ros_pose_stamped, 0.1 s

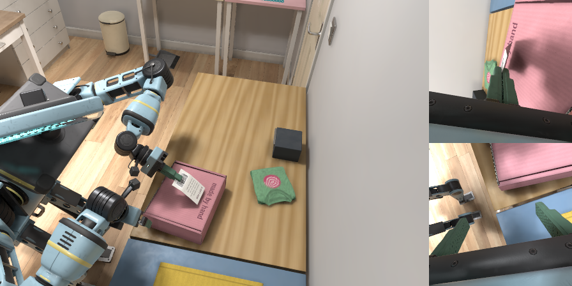R 441 -131 920, 3 38 -92, 99 -13 -2, 110. L 543 43 933, 88 -14 -46, -45 7 -89, 0. Base. Camera 769 -618 1813, -11 69 -71, 98 20 4
right_pose: {position: {x: 0.4413, y: -0.1310, z: 0.9202}, orientation: {x: -0.737, y: -0.647, z: -0.139, w: 0.138}}
right_gripper: {position: 0.1097}
left_pose: {position: {x: 0.5426, y: 0.0426, z: 0.9331}, orientation: {x: -0.555, y: 0.648, z: -0.397, w: 0.338}}
left_gripper: {position: 0.0003}
base: {forward: 0.0000, left: 0.0000, turn_left: 0.000}

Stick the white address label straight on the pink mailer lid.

left_pose: {position: {x: 0.5422, y: 0.0422, z: 0.9278}, orientation: {x: -0.553, y: 0.650, z: -0.398, w: 0.337}}
left_gripper: {position: 0.0034}
base: {forward: 0.0001, left: 0.0000, turn_left: 0.000}
